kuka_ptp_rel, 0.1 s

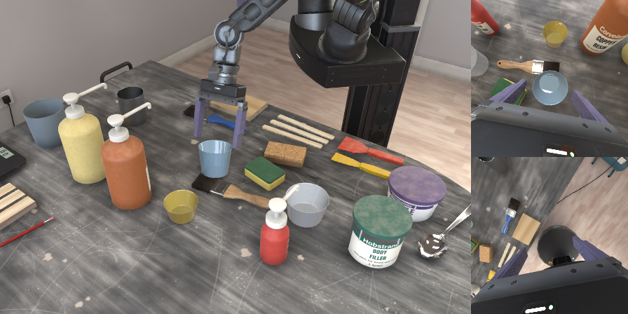R joints -47 20 -4 97 -13 77 48, 389 43 1062, 0 0 -100, 0 -100 0, 110. L joints 40 24 18 104 -63 43 67, 512 492 858, 18 33 -93, 76 -64 -8, 110. Torso joints 521. Camera 591 1384 1502, -11 -77 -62, -99 14 0

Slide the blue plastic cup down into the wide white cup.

L: PTP_REL {A1 -0.10, A2 1.03, A3 -0.51, A4 -0.40, A5 -0.76, A6 -0.57, A7 0.54}
